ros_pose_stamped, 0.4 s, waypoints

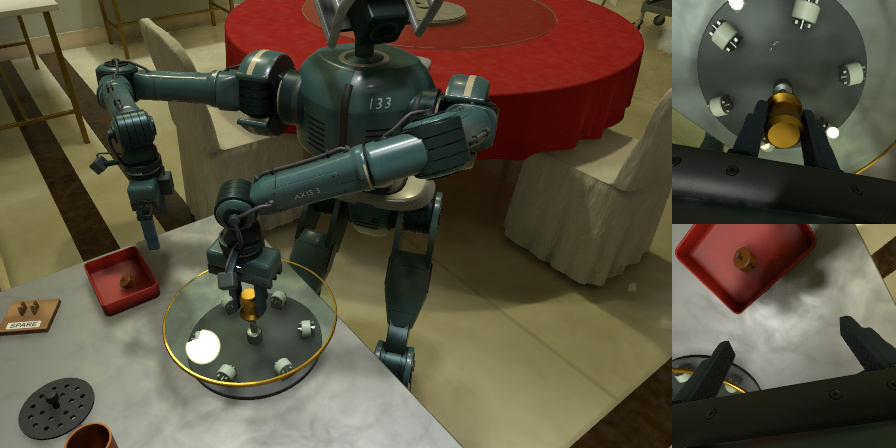R 353 -321 869, 0 0 -100, -89 -46 0, 110. L 466 -61 844, 0 -1 -100, 0 -100 1, 34. Base. Camera 1018 290 1491, -76 -27 -60, -33 94 0
right_pose: {position: {x: 0.3529, y: -0.3205, z: 0.8685}, orientation: {x: -0.854, y: 0.520, z: 0.000, w: 0.000}}
right_gripper: {position: 0.1100}
left_pose: {position: {x: 0.4664, y: -0.0614, z: 0.8439}, orientation: {x: 1.000, y: -0.001, z: -0.002, w: 0.006}}
left_gripper: {position: 0.0338}
base: {forward: 0.0000, left: 0.0000, turn_left: 0.000}

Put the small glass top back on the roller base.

right_pose: {position: {x: 0.3523, y: -0.3196, z: 0.8674}, orientation: {x: -0.854, y: 0.520, z: -0.001, w: -0.001}}
left_pose: {position: {x: 0.4659, y: -0.0611, z: 0.8491}, orientation: {x: 1.000, y: -0.002, z: -0.001, w: 0.007}}
left_gripper: {position: 0.0177}
base: {forward: -0.0002, left: 0.0000, turn_left: 0.000}
